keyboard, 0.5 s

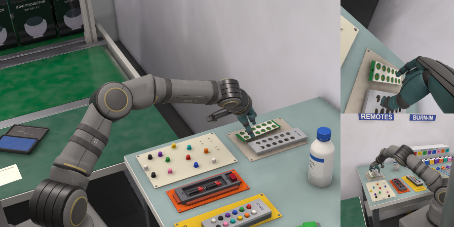R 167 915 1300, 36 93 -6, 18 -1 98, 35, tips 13 7 104, 13 72 105, 6 37 62. Base. Camera 965, -4 55 84, 100 8 0

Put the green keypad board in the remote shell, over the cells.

> d10 w22 q20 l5
